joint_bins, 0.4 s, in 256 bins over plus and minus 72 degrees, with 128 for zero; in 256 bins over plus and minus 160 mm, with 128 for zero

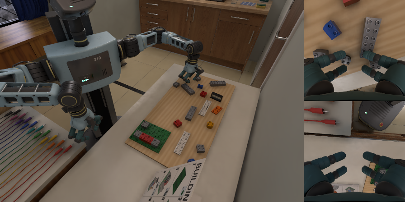R joints 125 43 -114 121 -68 79 130, 385 -132 877, 0 0 -100, -50 87 0, 32, tips 19 -24 109, 19 24 109, -19 24 109, -19 -24 109. L joints 104 118 -100 117 -94 95 -90, 275 521 805, 1 -2 -100, 2 -100 2, 32, tips 19 24 109, 19 -24 109, -19 -24 109, -19 24 109. Torso joints 542. Base. Camera 870 -124 1451, -61 38 -69, 54 84 -2

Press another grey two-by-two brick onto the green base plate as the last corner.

128 128 128 128 128 128 128 74 128 128 128 128 128 128 128 128 128 128 128 128 128 127 130 107 127 127 102 74 128 128 128 128 128 128 128 128 128 128 128 128 128 128 128 128
